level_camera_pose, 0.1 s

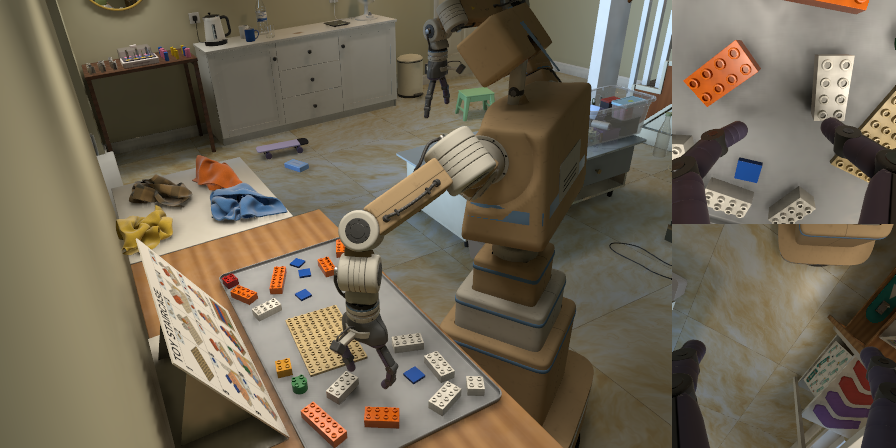R 279 542 1652, 0 100 0, -57 0 -82, 126, tips 0 -74 146, 0 74 147. L -1 755 738, 0 100 0, -80 0 61, 61, tips 0 39 146, 0 -39 146. Base. Camera 814, -4 50 87, 100 8 0
R570635663500600500443500418126t500500500i500500500 L500689435500600500420500561061t500500500i500500500 B500500500

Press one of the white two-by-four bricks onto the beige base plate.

L500689435500600500420500560062i500499500
